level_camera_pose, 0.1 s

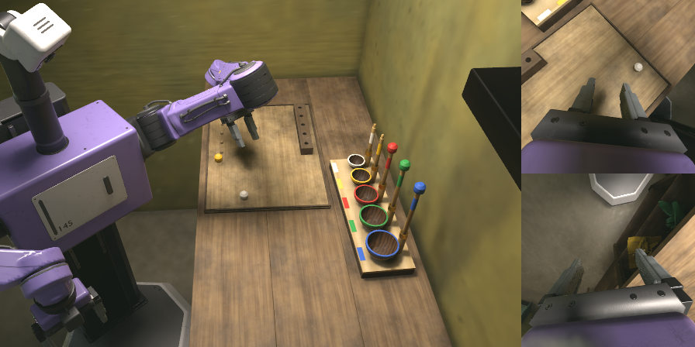R -369 876 442, 0 100 0, 73 0 68, 94. L -43 924 1089, 37 82 -44, -77 0 -64, 46. Base. Camera 1058, 0 70 71, 100 0 0
R408719361500600500573500568094 L489731522537582456423500436046 B500500500

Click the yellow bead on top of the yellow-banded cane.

L473740529538582457426500433046
